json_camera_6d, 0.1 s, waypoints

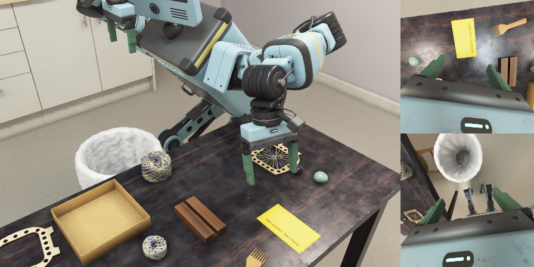R -237 -276 1074, 0 82 57, -62 -45 64, 110. L 162 88 793, 14 93 33, -94 23 -24, 96. Camera 644, 0 -82 -57
{"right": {"position": [-0.237, -0.276, 1.074], "rotation": [-0.782, 0.353, -0.513, -0.623, -0.447, 0.642], "gripper": 0.110}, "left": {"position": [0.162, 0.088, 0.793], "rotation": [0.298, 0.274, -0.915, -0.944, 0.227, -0.239], "gripper": 0.096}}

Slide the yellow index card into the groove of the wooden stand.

{"right": {"position": [-0.237, -0.276, 1.074], "rotation": [-0.782, 0.353, -0.513, -0.623, -0.448, 0.642], "gripper": 0.110}, "left": {"position": [0.182, 0.142, 0.792], "rotation": [0.535, 0.141, -0.833, -0.818, 0.333, -0.470], "gripper": 0.096}}
